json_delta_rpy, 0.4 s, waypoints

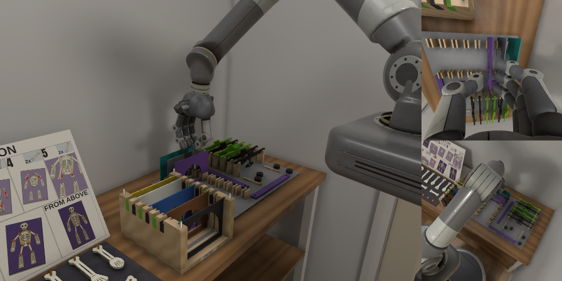R 651 96 166, 12 2 -99, 98 15 12, 9, tips 0 -18 176, 30 15 178, 0 15 178, -30 15 178. Base. Camera -159 740 559, 70 -62 -35, -65 -76 4

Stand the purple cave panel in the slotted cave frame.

{"arm": {"position": {"x": 6.1, "y": -2.0, "z": -43.7}, "rotation": {"roll": -0.4, "pitch": 0.2, "yaw": 0.6}, "thumb": {"thumb_x": 0.0, "thumb_y": 0.4, "thumb_z": -0.2}, "index": {"index_x": 0.0, "index_y": 0.1, "index_z": 0.0}, "middle": {"middle_x": 0.0, "middle_y": -0.7, "middle_z": -0.1}, "ring": {"ring_x": 0.0, "ring_y": -0.7, "ring_z": -0.1}}, "base": {"forward": -0.1, "left": 0.0, "turn_left": 0.0}}
